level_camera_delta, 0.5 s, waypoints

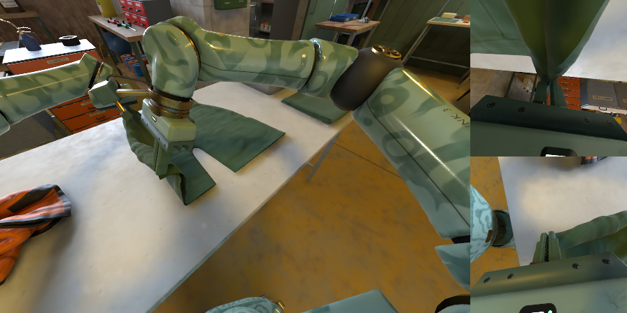R -155 255 200, -35 88 -31, -67 -1 74, 4. L -406 319 520, -29 79 54, -88 0 -47, 8. Base. Head -12 48. Camera 417, 0 74 67, 100 0 0

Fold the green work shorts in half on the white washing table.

R514492512498500502496 L504496502500500500499 B500500500
